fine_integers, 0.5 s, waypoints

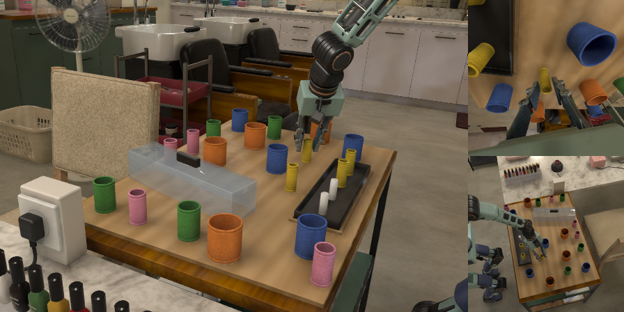R 517 -158 59, 22 -40 -89, 87 49 0, 32. Base. Camera 231 885 443, 40 -84 -37, -90 -44 4
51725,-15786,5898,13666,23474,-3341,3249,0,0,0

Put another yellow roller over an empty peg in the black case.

51496,-15343,7555,13638,23474,-3311,0,-2,0,0
